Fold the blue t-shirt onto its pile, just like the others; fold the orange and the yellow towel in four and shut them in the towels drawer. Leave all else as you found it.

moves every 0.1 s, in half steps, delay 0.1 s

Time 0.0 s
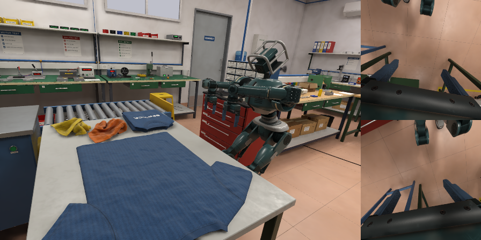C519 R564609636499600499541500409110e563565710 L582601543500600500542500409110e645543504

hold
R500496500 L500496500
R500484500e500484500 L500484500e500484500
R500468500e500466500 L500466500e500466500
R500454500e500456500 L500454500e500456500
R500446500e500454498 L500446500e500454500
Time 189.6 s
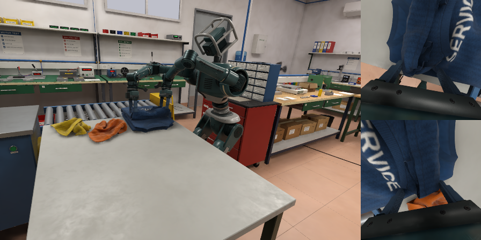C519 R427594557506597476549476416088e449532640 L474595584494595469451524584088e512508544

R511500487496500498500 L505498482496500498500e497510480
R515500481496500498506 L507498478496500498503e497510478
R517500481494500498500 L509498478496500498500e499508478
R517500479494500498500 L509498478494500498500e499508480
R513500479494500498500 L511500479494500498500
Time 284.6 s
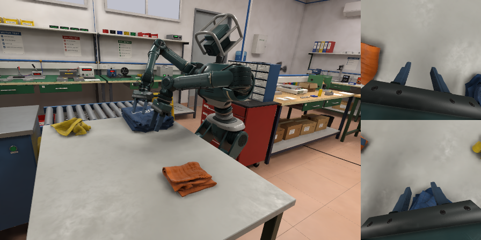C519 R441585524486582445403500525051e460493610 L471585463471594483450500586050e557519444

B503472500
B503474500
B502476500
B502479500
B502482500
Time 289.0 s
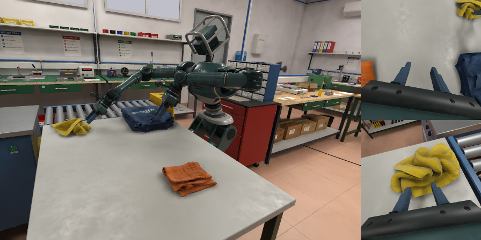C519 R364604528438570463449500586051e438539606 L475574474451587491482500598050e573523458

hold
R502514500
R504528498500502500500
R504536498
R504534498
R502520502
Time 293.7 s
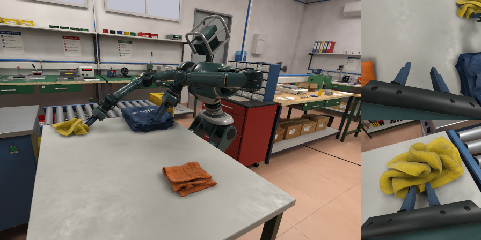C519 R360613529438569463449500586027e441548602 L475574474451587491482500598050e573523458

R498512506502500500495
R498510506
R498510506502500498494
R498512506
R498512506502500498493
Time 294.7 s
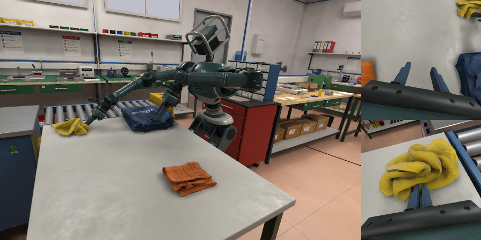C519 R359613530438569463449500586007e441549602 L475574474451587491482500598050e573523458

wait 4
R512500507 L502500498
R526486507 L506498494
R536466506 L511494491
R540444502 L515492489500500502500
R536434496500500502490 L515492489500502504500
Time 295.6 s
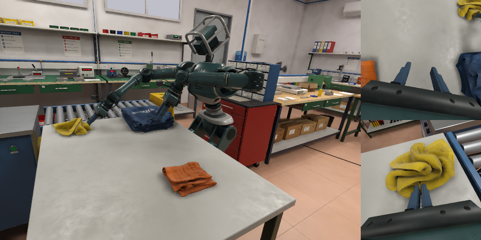C519 R365608531438569464449500586006e438542607 L476574472451587491482500598050e575523458

R531432492498500504500 L515492491500504506500
R527432488498500504500 L515492491500506506500
R525428487498500504500 L515492491498506504500
R523426485496500506500e503452510 L515492491498504504500
R521426485496500506500e506452506 L515494491500504506500
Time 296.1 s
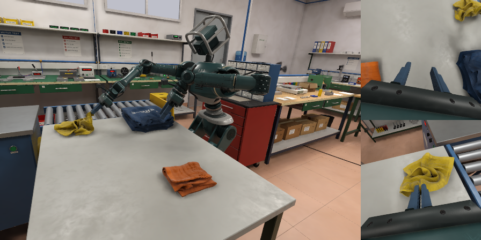C519 R372591528436567463449499586005e436528613 L480572470447584492486500599050e582526459

R521426485498500506500e508454504 L515494491500506506500
R521426483498500506500 L515492491500506504500
R521428485496500506500 L513492491500506504500
R523428485496498506500 L513492491500506506500
R523428485496498506500 L515490491500506508500
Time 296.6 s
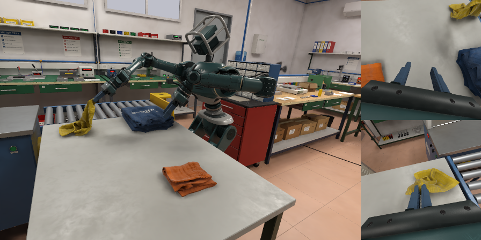C519 R379569524432562460449499586005e438516615 L484569467442582495491500600050e589529460

R523428485496498506500 L515490491500506508500
R523430485496496506500e514462505 L515490491500506506500
R523428485496496506500 L513490491500508506500
R525428483496496506500 L515490491500508506500
R523428483496496508500 L515490491500506506500
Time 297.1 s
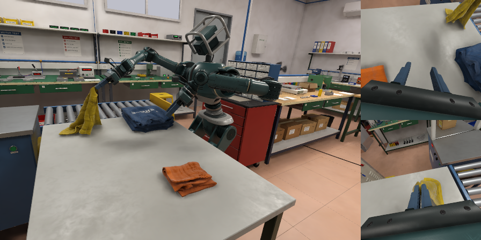C519 R385549520430556456447500585005e441507616 L488567465437578499498500600050e596532462

R523428485498496508500 L513488491500506508500
R523428485496496506500 L512488493500506508500
R523428483496496506500 L512490493500506506500
R523428483496496508500e518468497 L512490493502508506500
R523428485496496506500 L511490491502508506500
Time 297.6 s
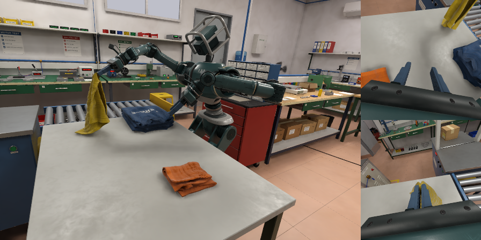C519 R392530516428550451444500583005e444499616 L492564463432573502504500600050e602535464

R521428487496496506500 L510490493500506508500
R521428487496496506500 L508490494500506508500
R521428485496496508500 L510490495502508508500
R523426485496496508500 L510492493502508508500
R521428485496496506500 L508492492502508508500
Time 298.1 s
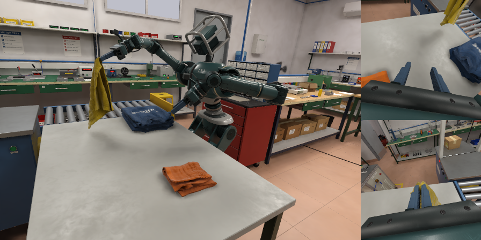C519 R397513513427545448441499581005e449492615 L494561461428569507510500599050e607537467

R521426487494494506500 L508492494502510508500
R521428487494494506500e522476493 L508490494502510508500
R521426487494494508500 L508492494502508508500
R521426487496496508500 L508492494502508508500
R521426487496496506500 L506492494502508508500
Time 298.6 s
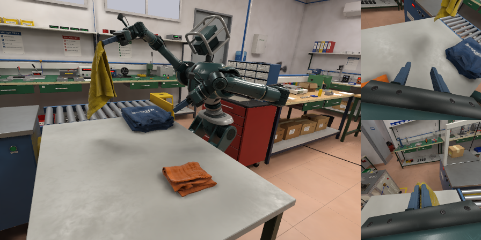C519 R404491509427537442438500578005e454487614 L497559459423562515519499598050e610539469

R521430487496496506500 L506492496502508508500
R517442489496496506500 L506494498502506508500
R510458493496496504500 L504496498500504506500
R504478496
L500500500500502500500
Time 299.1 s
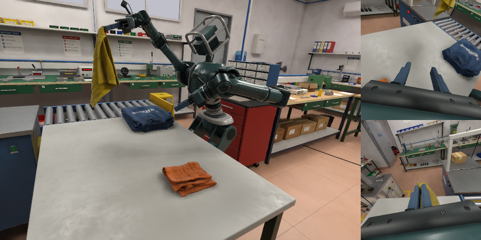C519 R408477506428532439435499576005e459483610 L498557458420557520524500597050e612540470

hold
hold
hold
hold
hold
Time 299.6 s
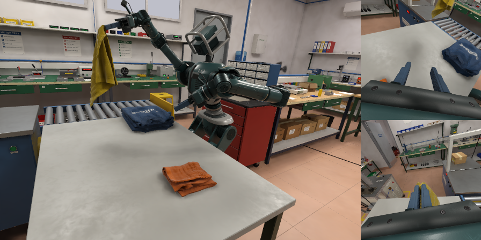C519 R408476506428532439435500576005e459483610 L498557458421557521525500597050e612540470

R500500502
hold
hold
hold
hold
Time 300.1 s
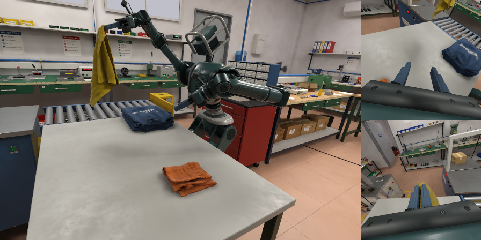C519 R408476507428532439435500576005e459483610 L498557459421557521525500597050e612540470

hold
hold
hold
hold
hold
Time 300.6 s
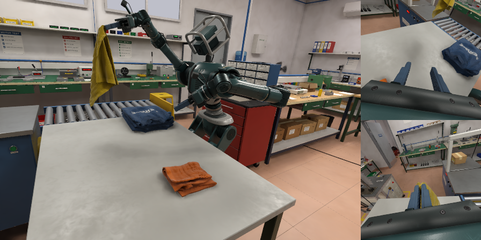C519 R408476507428532439435500576005e459483610 L498557458421557521525500597050e612540470

hold
hold
hold
hold
hold
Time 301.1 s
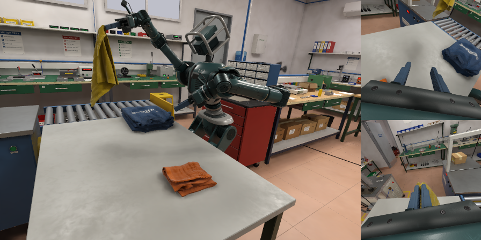C519 R408476507428532439435500576005e459483610 L498557458421557521525500597050e612540470

hold
hold
hold
hold
hold
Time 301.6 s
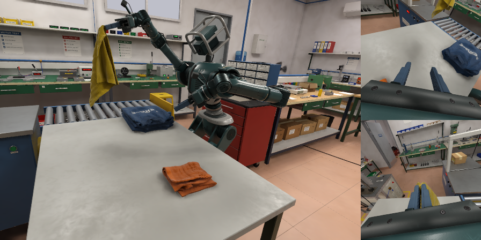C519 R408476507428532439435500576005e459483610 L498557458421557521525500597050e612540470

hold
hold
hold
hold
hold
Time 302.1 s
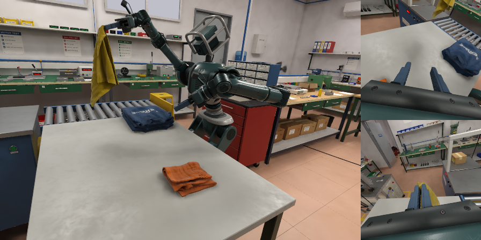C519 R408476507428532439435500576005e459483610 L498557458421557521525500597050e612540470

hold
hold
hold
hold
hold
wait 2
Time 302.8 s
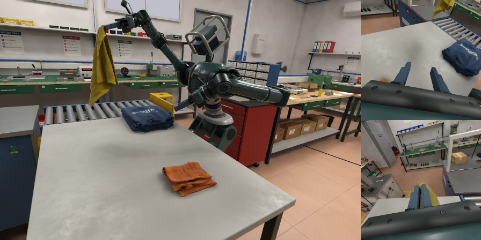C519 R408476507428532439435500576005e459483610 L498557458421557521525500597050e612540470

hold
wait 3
B499503500
B498507500
B497513500
B496517500
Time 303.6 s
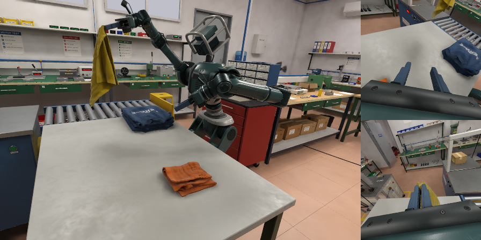C519 R408476506428532439435500576005e460483609 L499557458421557520525500597050e612540469

B494522500
B493526500
B493529500
R502500498 B492532500
B491534500
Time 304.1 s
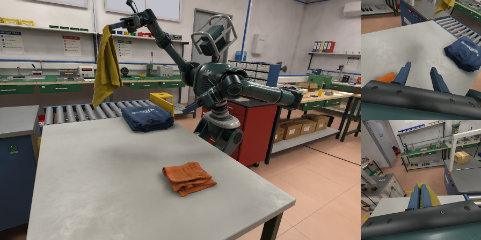C519 R416476498428532439435500576005e469483600 L507557450421557520525500597050e621540460

B491536500
B491537500
B490538500
B490537501
B491536501
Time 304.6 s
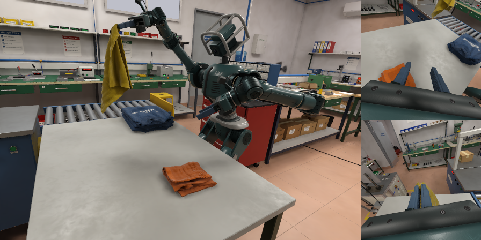C519 R432476482428532439435500576005e483483586 L522557434421557521525500597050e635540446

B491535500
B492533500
B492530500
B493526500
B494522500
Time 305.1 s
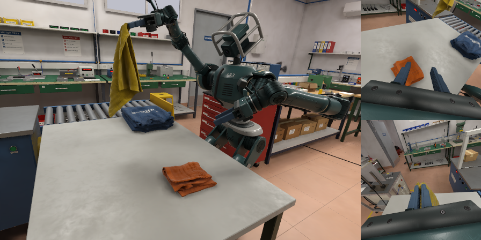C519 R445476468428532439435500576005e496483572 L536557421421557520525500597050e649540432

B496518500
B497514500
B498509500
B499504500
hold
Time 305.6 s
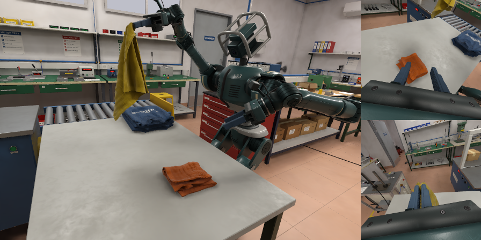C519 R452476462428532439435500576005e503483566 L542557414421557520525500597050e655540426

hold
hold
hold
hold
hold
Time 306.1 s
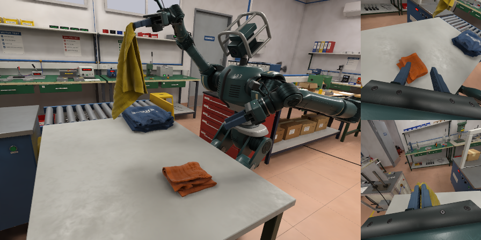C519 R452476462428532439435500576005e503483566 L542557414421557520525500597050e656540426

hold
hold
hold
hold
hold
